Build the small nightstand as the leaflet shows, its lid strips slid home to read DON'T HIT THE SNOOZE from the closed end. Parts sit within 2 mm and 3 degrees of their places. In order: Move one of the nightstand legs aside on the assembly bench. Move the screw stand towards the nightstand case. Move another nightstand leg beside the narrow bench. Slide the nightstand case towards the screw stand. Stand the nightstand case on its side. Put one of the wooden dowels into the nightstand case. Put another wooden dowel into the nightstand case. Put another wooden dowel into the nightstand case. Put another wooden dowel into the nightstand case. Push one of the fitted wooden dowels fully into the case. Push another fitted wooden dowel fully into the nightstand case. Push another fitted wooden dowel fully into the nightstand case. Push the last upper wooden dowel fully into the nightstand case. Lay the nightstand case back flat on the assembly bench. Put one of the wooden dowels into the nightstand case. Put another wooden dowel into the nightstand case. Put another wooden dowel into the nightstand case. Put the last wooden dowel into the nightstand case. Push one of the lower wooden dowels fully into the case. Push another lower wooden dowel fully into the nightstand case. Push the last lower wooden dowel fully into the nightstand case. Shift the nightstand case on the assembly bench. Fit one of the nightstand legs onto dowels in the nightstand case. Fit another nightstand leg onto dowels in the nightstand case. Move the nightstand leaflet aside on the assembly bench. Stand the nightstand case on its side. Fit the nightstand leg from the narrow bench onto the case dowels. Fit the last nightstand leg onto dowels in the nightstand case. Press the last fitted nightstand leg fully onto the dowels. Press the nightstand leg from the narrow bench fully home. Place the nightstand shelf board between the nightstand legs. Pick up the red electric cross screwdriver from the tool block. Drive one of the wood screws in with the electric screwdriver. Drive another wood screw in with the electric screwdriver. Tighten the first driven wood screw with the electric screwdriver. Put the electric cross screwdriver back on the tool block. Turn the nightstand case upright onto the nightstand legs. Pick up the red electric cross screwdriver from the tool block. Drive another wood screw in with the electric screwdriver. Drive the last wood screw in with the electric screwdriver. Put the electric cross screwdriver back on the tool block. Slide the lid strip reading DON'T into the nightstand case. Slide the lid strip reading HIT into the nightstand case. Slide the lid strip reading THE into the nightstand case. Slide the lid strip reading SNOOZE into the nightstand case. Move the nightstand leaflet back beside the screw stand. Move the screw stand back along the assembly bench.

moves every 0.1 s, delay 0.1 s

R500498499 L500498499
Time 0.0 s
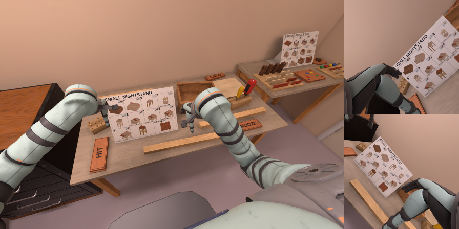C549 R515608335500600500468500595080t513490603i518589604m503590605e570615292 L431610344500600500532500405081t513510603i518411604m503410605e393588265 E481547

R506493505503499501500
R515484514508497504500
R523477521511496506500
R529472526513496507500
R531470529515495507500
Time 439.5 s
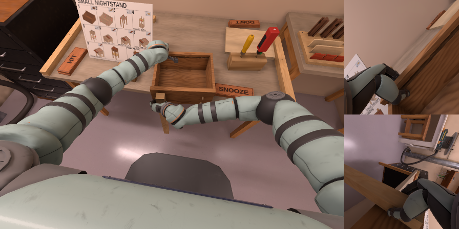C566 R481645334508558581401511502032t518513604i516559605m504558604e566583290 L488634399502597526490526404013t512472603i517446606m504447608e438586308 E509558

Lt505464478m500521489
Lt506465480i499533483
hold
hold
R503498507
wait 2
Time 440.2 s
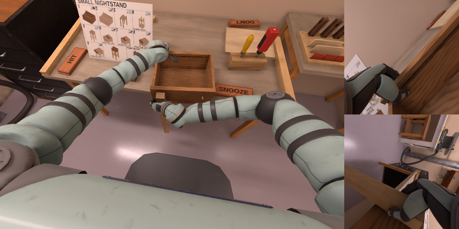C566 R481645335508558581401511502032t519513604i516559605m505558604e566583290 L488634399502597526491526404013t513471603i518445607m504446608e438586308 E509558

hold
R503499507t499524495i501485496m500493498
Rt500501500i500499500m500499500
Rt500499500i500501500m500501500
Rt499499500i499501500m500501500
Rt499499500i499502500m500502500
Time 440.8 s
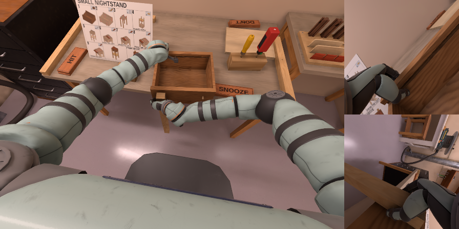C566 R482645336508558581401511502036t520511605i516561605m505559604e566582290 L488634399502597526491526404013t513472603i518446607m504446608e438586307 E509558

Rt499499500i499503500m500503501
Rt497495499i500509500m499511501
Rt495491499i501513500m499519501
Rt495490500i501514500m498526501
Rt497494501i502509500m498524500
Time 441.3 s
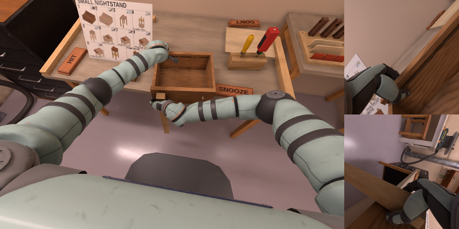C566 R482645336508558581401511502058t515502604i516574606m505572604e566582290 L488634399502597526491526404013t513472603i518446607m504446608e438586307 E509558

Rt498498500m497520499
Rt499501500i501501500m497519499
Rm497518499
Rm499502500
Rm501492501
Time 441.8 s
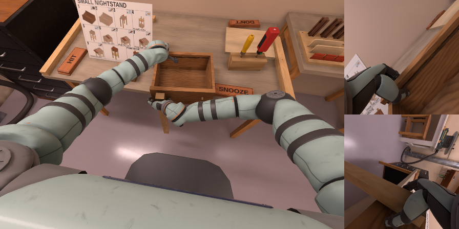C566 R482645336508558581401511503073t514498604i518578606m502592604e566582290 L488634398502597526490526404013t512472603i518446607m504446608e438587307 E509558

Rt498504501m501496502 Lt506464478i498532483
R500498497t499516501i500492501m501494502
R500497492t500529499i500483500m501491502
R500493485t501538493i499476498m500486501
R499487479t499488499i500508499m500494499
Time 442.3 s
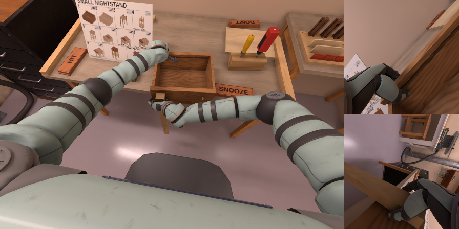C566 R482644335509558581401511503046t514514605i518566606m504581606e566583290 L488634398502597526490526404013t512473603i518447606m504447608e438587307 E509558

R496483475t499482499i500514499m500499499
R496481473t498479498i501515498
R498485479t499491499i501505499
R500492490t500499500
Rt500503501i500498501
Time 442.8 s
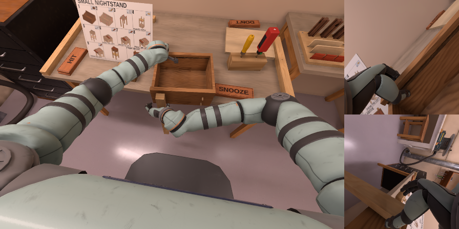C566 R481637324508558581401511503067t512498604i518579605m504578605e569583289 L488634398502597526490526404013t512473604i518447606m504448607e438587307 E509558

Li498530484m501519490
hold
Lt503479492i499516494m502510496
Lt500499500i500499500m504501500
Lt500501500m503499500
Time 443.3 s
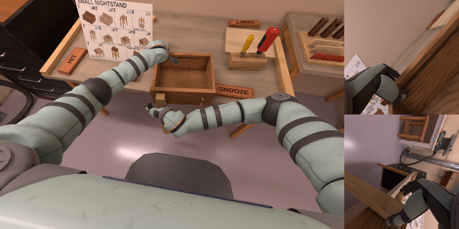C566 R481637324508558581401511503064t512501605i518577606m504578605e569584289 L488634398502597525490526404014t513474604i517447606m501448607e438587307 E509558

Li500499500m501498500
Lt500501499i500499499m501498499
Lt500502499i500498499m501498499
Lt500507500i500492499m501492499
Lt500512500i500488499m500489498
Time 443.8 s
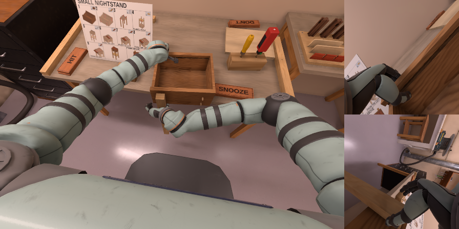C566 R481637324508558581401511503064t512501605i518577606m504578605e569584289 L488634398502597526490526404021t512478603i518444606m503444607e438587308 E509558

Lt500511501i500489500m500489499
Lt500506501i500494500
Lm500497500
hold
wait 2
R500495499500501501500 L500494497
